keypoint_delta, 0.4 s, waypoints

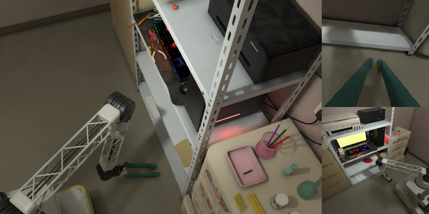R -12 2108 766, 73 64 24, 32 0 -95, 26. Camera 2138, 2 85 52, 100 -2 0

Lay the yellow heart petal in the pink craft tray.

R500502500503499491497499510
